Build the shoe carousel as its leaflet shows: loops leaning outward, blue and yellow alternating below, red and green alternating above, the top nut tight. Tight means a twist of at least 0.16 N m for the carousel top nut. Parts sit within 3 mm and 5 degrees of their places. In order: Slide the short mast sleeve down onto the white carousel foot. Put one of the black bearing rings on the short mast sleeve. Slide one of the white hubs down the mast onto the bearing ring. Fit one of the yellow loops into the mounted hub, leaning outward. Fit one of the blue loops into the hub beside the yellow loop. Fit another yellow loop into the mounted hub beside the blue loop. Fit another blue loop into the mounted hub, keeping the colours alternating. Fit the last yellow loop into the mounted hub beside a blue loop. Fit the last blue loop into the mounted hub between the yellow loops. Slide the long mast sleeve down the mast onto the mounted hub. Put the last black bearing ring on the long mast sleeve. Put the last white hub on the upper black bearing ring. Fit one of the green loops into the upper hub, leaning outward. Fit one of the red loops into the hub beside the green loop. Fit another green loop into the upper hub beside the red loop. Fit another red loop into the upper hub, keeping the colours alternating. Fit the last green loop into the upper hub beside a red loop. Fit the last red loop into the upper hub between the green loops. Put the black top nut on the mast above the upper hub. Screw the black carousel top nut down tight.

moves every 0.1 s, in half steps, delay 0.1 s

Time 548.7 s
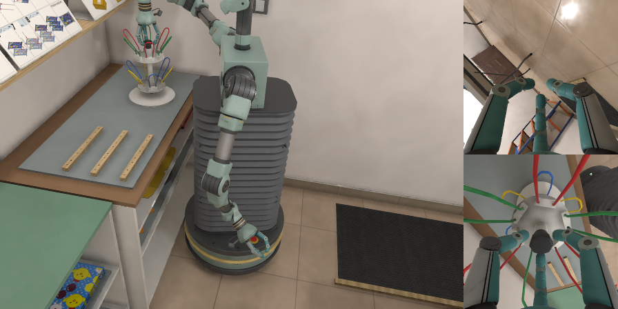C537 R408680704500600500548500412046t500469647i527515647m474515647e458641749 L553849529566557451460582540024t500520646i517490647m483490646e499752534

R503498499500348500500
R501496498500348500500
R503496499500348500500
R503496499499348502500
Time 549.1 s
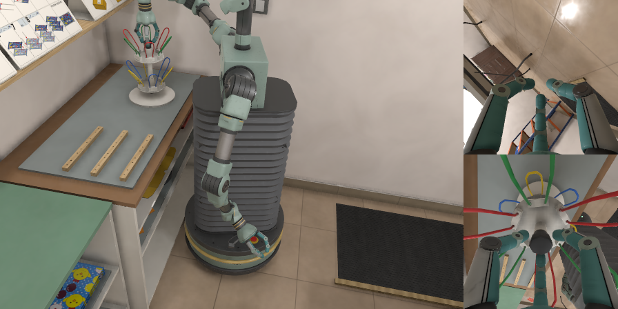C537 R408680704500600500599500484046t500469647i527515647m474515647e460638748 L553849529566557451460582540024t500520646i517490647m483490646e499752534

R503498499500348500500
R504498498500348500500
R503498499500348500500
R501496498500346500500
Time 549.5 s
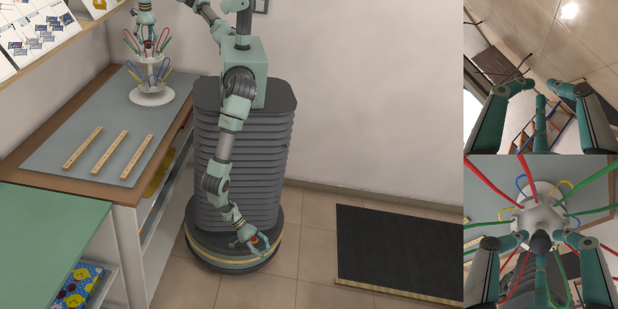C537 R408680704500600500586500551046t500469647i527515647m474515647e461636748 L553849529566557451460582540024t500520646i517490647m483490646e499752534

R501496498500346500500
R501496498500346500500
R503498499500348500500
R503498499500348500500
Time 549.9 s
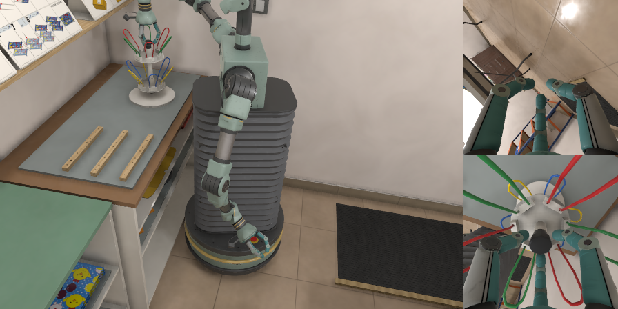C537 R408680704500600500522500597046t500469647i527515647m474515647e461634747 L553849529566557451460582540024t500520646i517490647m483490646e499752534

R503496499500348500500
R503496499500356500500
R503496499500392500500
hold
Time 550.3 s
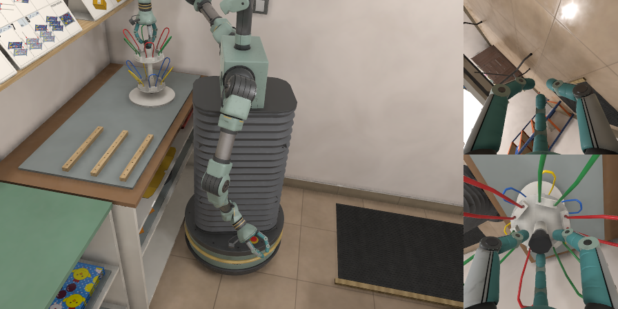C537 R408680704500600500447500585046t500469647i527515647m474515647e462632747 L553849529566557451460582540024t500520646i517490647m483490646e499752534

R503498499500472500500
hold
hold
hold
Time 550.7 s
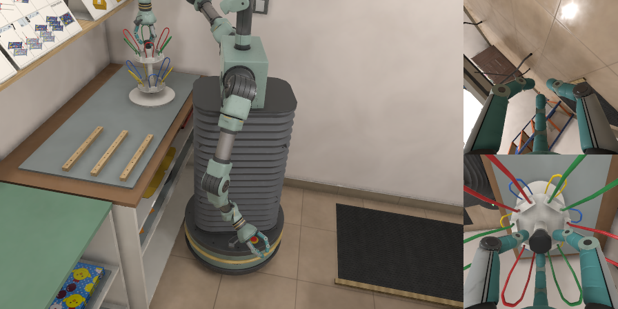C537 R408680704500600500432500573046t500469647i527515647m474515647e463632747 L553849529566557451460582540024t500520646i517490647m483490646e499752534

R503498499500502500500t500505500i496498500m504498500
R503498499500504500500t500506500i495497500
R503496499500506500500t500506500i495497500m504498500
R501496498500506500500t500501500i495497500m505497500
R501496498500506500500i499500499
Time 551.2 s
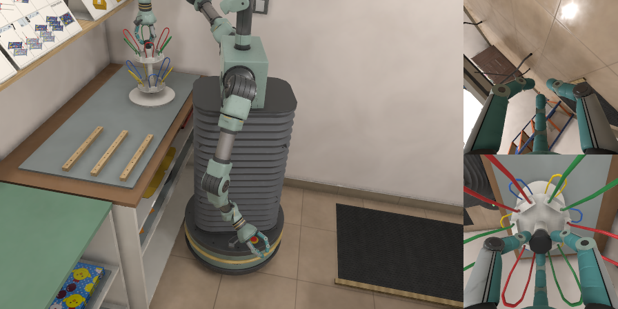C537 R408680704500600500433500574037t500474647i523513647m477513647e463632747 L553849529566557451460582540024t500520646i517490647m483490646e499752534

R501498498500514500500t500504499i496498499m503498499
R503498499500548500500t500510496i491495496m508495496
R503498499499588502500t500513495i487493494m512493494
R501498498499622502500
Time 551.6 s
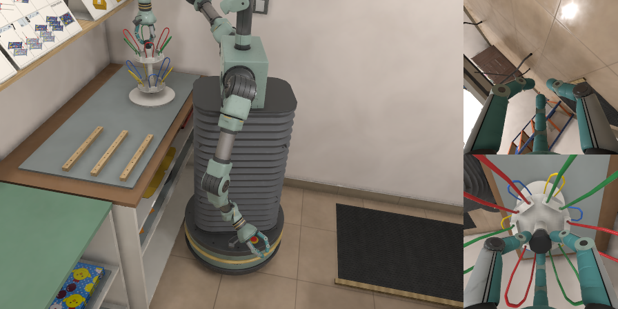C537 R408680704500600500443500582034t500475647i522512647m479513647e462633747 L553849529566557451460582540024t500520646i517490647m483490646e499752534

R501496498499638502500
R501496498500644500500e494506498
R501496498500646500500i487493495
R501496498500648500500t500511496i488493495
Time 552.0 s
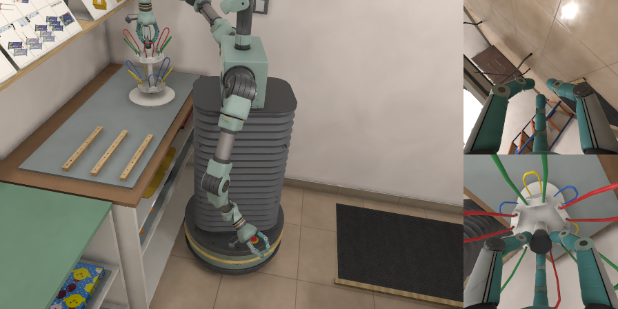C537 R408680704500600500500500600034t500475647i521512646m479513646e462634748 L553849529566557451460582540024t500520646i517490647m483490646e499752534

R501496498500648500500t500512495i487492494m513492494
R503498499500648500500t500513495i485491493m515491493
R503498499500648500500t500514494i483490492m516489492
R503496499500648500500
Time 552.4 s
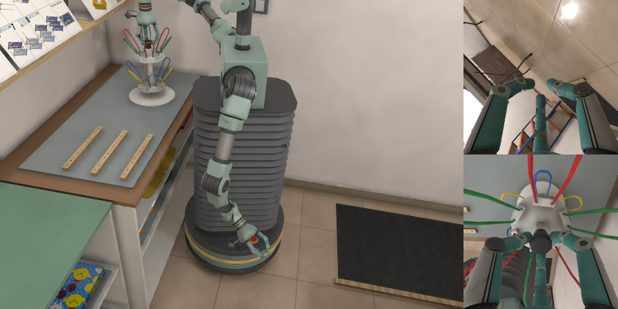C537 R408680704500600500570500571034t500476647i521512647m479513646e461636748 L553849529566557451460582540024t500520646i517490647m483490646e499752534

R503496499500648500500
R503496499500648500500
R503496499500648500500
R503498499500648500500
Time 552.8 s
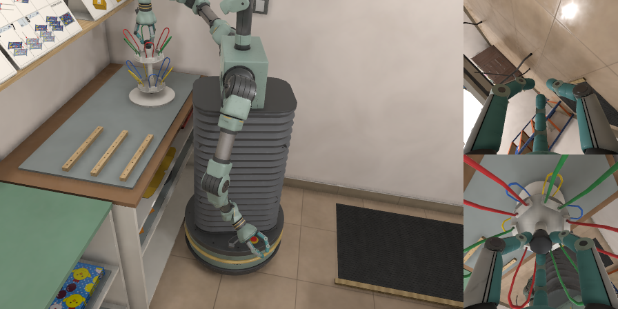C537 R408680704500600500600500501033t500476647i521512646m479512646e460638748 L553849529566557451460582540024t500520646i517490647m483490646e499752534

R503498499500648500500
R503498499500648500500
R503496499500648500500
R503496499500648500500
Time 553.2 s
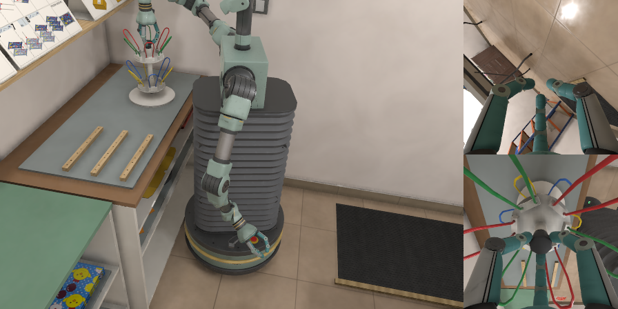C537 R408680704500600500572500430033t500476647i521512646m479512646e459641749 L553849529566557451460582540024t500520646i517490647m483490646e499752534

R503496499500648500500
R501498498500648500500
R501498498500646500500
R501496498500630500500
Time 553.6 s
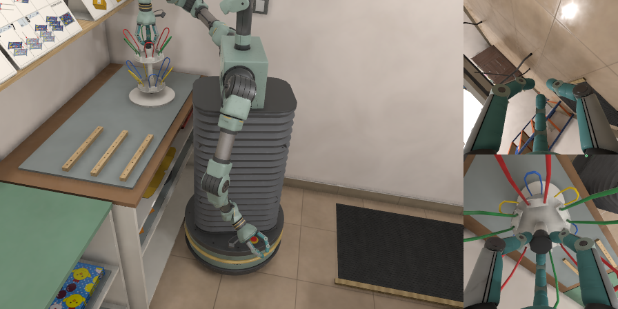C537 R408680704500600500502500400033t500476646i521512646m479512646e458644749 L553849529566557451460582540024t500520646i517490647m483490646e499752534

R501496498500610500500
R503496499500594500500t500512495i486491493m513491493
R503496499500586500500t500510497i488492495m511493495
R503496499500584500500t500511496i487492494m511491494
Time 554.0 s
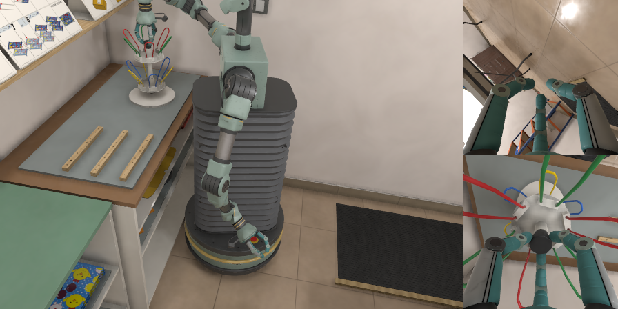C537 R408680704500600500438500422033t500475647i522511647m480513646e456646749 L553849529566557451460582540024t500520646i517490647m483490646e499752534

R504496498500584500500t500512495i484493493m512490493
R504498498500584500500t500514495i481493492m512487493
R504496498500580500500t500514494i480495491m512485492
R502496497500560500500i479496492
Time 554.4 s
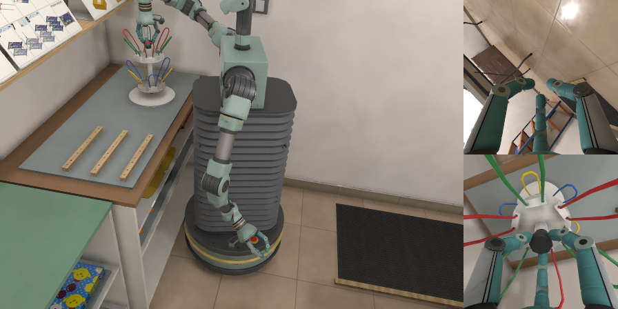C537 R408680704500600500413500451033t500476647i524509646m482515646e455648749 L553849529566557451460582540024t500520646i517490647m483490646e499752534

Rm511483493
Ri478498492m510482492
hold
Ri477501492m508480492
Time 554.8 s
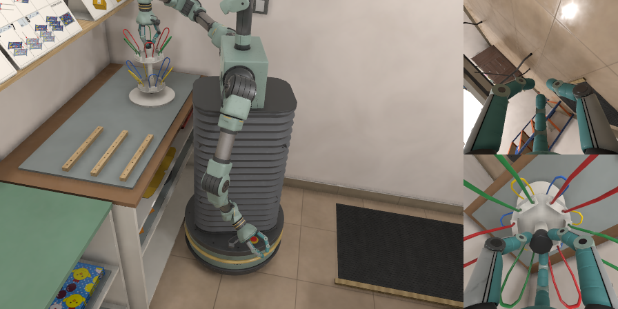C537 R408680704500600500404500474033t500476646i524507646m482516646e455649748 L553849529566556451460582540024t500520646i517490647m483490646e499752534

hold
Ri477502492m508478492
hold
Rt501514495i476503492
hold
Rt501511496i482499494m509486494
Rt500504499i494500499m503495499
Rt500499500i501500500m499500500
Rt500498500i502501500m498500500
Rt500497500i502502500m497501500
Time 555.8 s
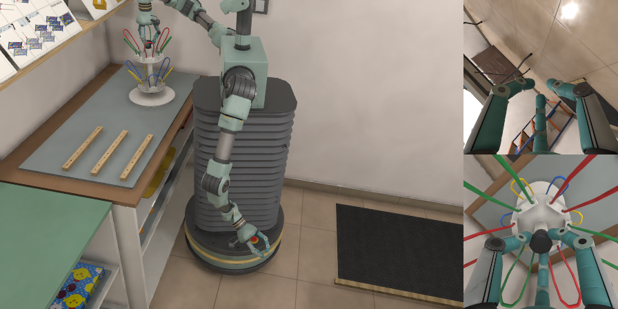C537 R408680704500600500403500474035t500474647i525507647m482517646e455649748 L553849529566557451460582540024t500520646i517490647m483490646e499752534

R503498499t500496500i503503500m496501500
Rt500490499i507508500m490502500
Rt500492499i505508500m491501500
Rt500496500i503507500m493500500
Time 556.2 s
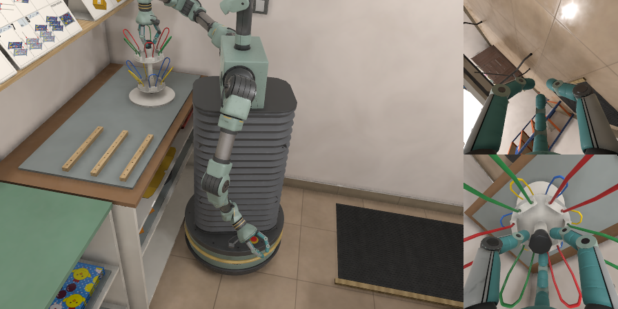C537 R408680704500600500403500475045t500468647i528511647m477518646e455649748 L553849529566557451460582540024t500520646i517490647m483490646e499752534

hold
R503494499
R503472499m499500500
R503446499
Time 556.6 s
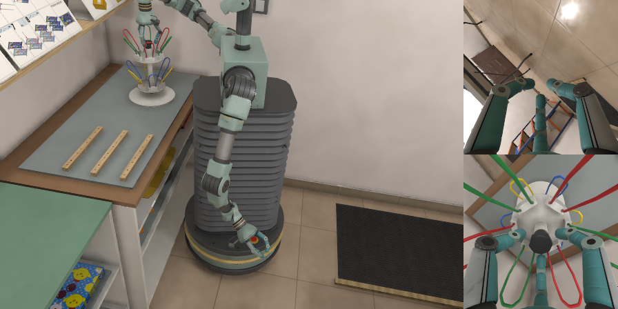C537 R408680704500600500403500475056t500464647i531517647m470518646e455648748 L553849529566557451460582540024t500520646i517490647m483490646e499752534

R501418503
R495406511
R486418536501500503500e523428486
R473442566499500504500e531440496
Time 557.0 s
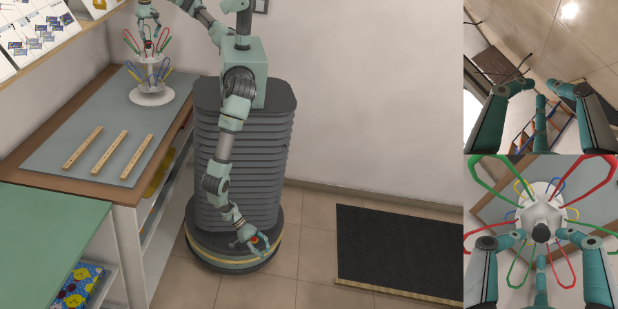C537 R408670705500600500403500475056t500464647i531517647m469518646e455642746 L553849529566557451460582540024t500520646i517490647m483490646e499752534

R461464604
R453474634501500503500
R450470654502500501500
R453464660503500499500
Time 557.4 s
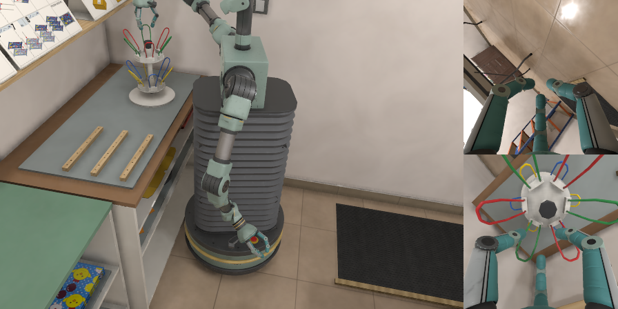C537 R403663717499600499403499475056t500464647i531517647m469518646e460634746 L553849529566557451460582540024t500520646i517490647m483490646e499752534

R457460649
R463462636504500498500
R468466615503500499500
R473472592
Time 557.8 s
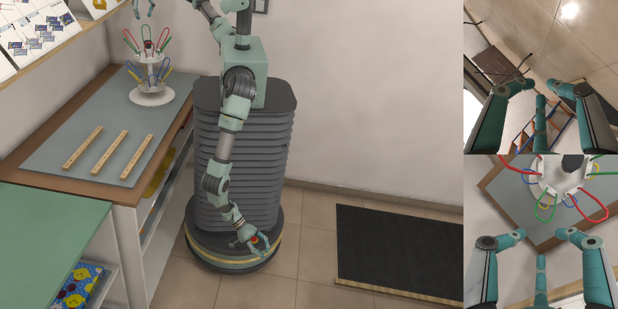C537 R395658741500600499403500475056t500464647i531517647m469518646e460628742 L553849529566556451460582540024t500520646i517490647m483490646e499752534

R481478562502500501500
R490486534
hold
hold
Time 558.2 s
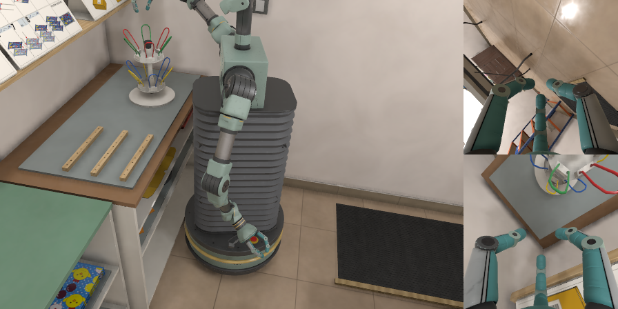C537 R391655753500600499403500475056t500464647i531517647m469518646e452625733 L553849529566556451460582540024t500520646i517490647m483490646e499752534

hold
hold
hold
hold
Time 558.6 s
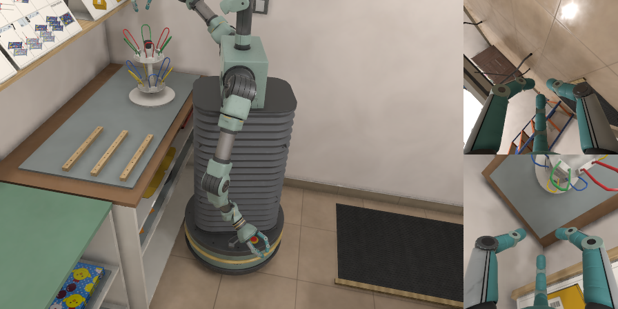C537 R391655754500600500403500475056t500464647i531517647m469518646e452625732 L553849529566557451460582540024t500520646i517490647m483490646e499752534

hold
hold
hold
hold
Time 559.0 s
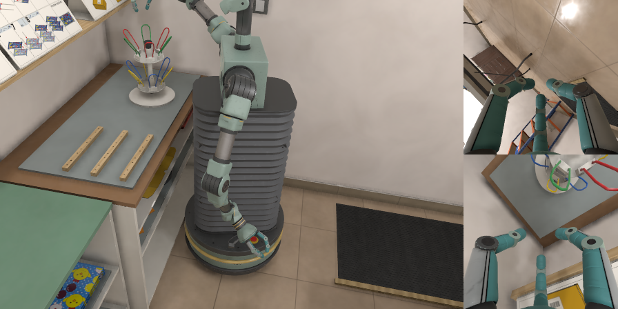C537 R391655754500600500403500475056t500464647i531517647m469518646e451625732 L553849529566557451460582540024t500520646i517490647m483490646e499752534

hold
hold
hold
hold
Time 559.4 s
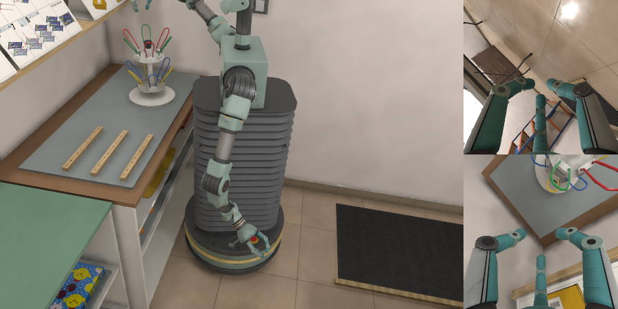C537 R391655754500600500403500475056t500464647i531517647m469518646e451625732 L553849529566557451460582540024t500520646i517490647m483490646e499752534

done
